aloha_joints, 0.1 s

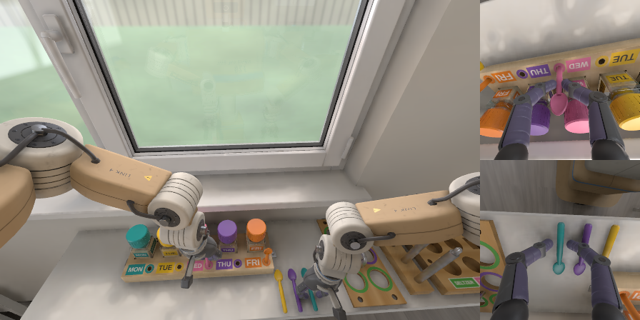R joints 81 21 -119 102 -60 -16 73, 316 -192 16, 0 0 -100, -11 99 0, 21, tips 0 -19 146, 0 18 146. L joints 93 9 -116 107 -65 -19 94, 369 113 97, 23 -3 -97, 5 100 -2, 6, tips 0 10 146, 0 -13 146. Torso joints 530. Base. Camera 106 4 653, 79 4 -61, 5 -100 0
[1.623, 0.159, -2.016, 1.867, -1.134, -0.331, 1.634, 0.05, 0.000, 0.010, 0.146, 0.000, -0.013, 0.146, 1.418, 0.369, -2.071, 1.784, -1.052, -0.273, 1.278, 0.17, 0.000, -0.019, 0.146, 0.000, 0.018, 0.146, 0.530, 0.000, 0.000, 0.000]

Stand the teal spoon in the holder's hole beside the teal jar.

[1.615, 0.158, -2.020, 1.859, -1.129, -0.336, 1.628, 0.00, 0.000, 0.003, 0.142, 0.000, -0.002, 0.142, 1.416, 0.370, -2.072, 1.783, -1.051, -0.274, 1.277, 0.15, 0.000, -0.017, 0.146, 0.000, 0.017, 0.146, 0.530, 0.000, 0.000, 0.000]
